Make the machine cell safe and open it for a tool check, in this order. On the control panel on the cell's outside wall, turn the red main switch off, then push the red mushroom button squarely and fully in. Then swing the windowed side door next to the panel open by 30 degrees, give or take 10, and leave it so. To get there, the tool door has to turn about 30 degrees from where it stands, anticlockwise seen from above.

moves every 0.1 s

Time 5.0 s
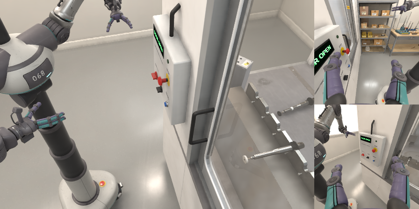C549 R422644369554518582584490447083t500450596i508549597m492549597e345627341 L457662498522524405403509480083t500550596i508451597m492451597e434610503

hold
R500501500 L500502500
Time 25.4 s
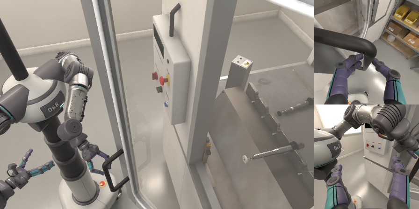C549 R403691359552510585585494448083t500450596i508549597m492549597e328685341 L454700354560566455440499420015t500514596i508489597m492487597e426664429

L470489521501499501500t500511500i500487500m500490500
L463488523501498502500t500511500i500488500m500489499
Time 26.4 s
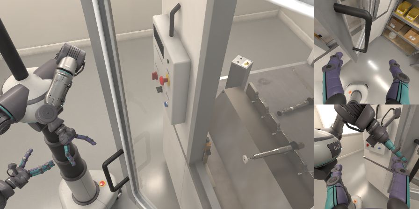C549 R403691359552510585585494448083t500450596i508549597m492549597e328685341 L435694366560568459443500418083t500548596i508452597m492452597e422652436

Lm500499500
hold
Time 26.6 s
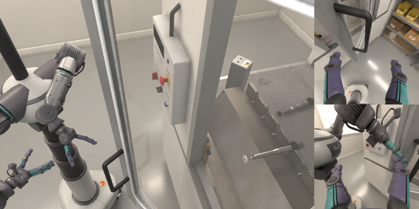C549 R403691359552510585585494448083t500450596i508549597m492549597e328685341 L435694366560568459443500418083t500550596i508450597m492450597e422652436

Li500501500
hold
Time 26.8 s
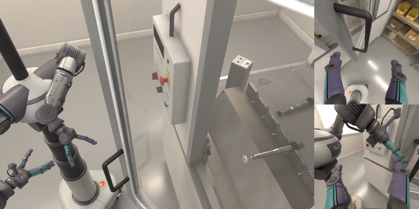C549 R403691359552510585585494448083t500450596i508549597m492549597e328685341 L435694366560568459443500418083t500550596i508450597m492451597e422652436

hold
hold
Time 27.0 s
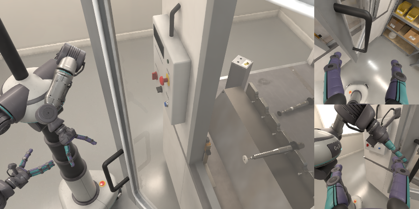C549 R403691359552510585585494448083t500450596i508549597m492549597e328685341 L435694366560568459443500418083t500550596i508451597m492451597e422652436

hold
hold
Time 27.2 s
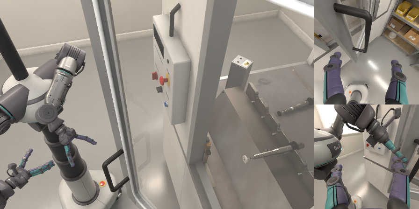C549 R403691359552510585585494448083t500450596i508549597m492549597e328685341 L435694366560568459443500418083t500550596i508451597m492451597e422652436

done
